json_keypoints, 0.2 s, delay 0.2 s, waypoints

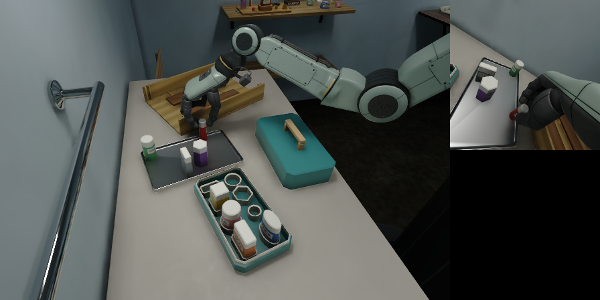R 693 -318 74, 0 0 -100, 99 -14 0, 22, tips 20 36 149, 31 78 150, 8 76 150, -13 48 79. Base. Camera 739 336 553, -13 -73 -67, -99 17 0
{"arm": {"points": [693.5, -318.4, 194.1, 672.8, -315.3, 74.1, 714.1, -321.0, 74.1], "thumb": [19.6, 36.4, 149.0], "index": [31.1, 78.0, 149.7], "middle": [8.2, 76.4, 149.7], "ring": [-13.4, 48.2, 79.2]}, "base": [0.0, 0.0, 0.000]}

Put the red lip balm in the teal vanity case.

{"arm": {"points": [693.2, -318.4, 193.8, 675.7, -316.1, 73.8, 711.0, -320.9, 73.9], "thumb": [19.8, 38.1, 148.1], "index": [31.1, 71.5, 149.7], "middle": [8.2, 74.8, 149.1], "ring": [-13.4, 48.1, 79.3]}, "base": [0.1, 0.0, 0.000]}
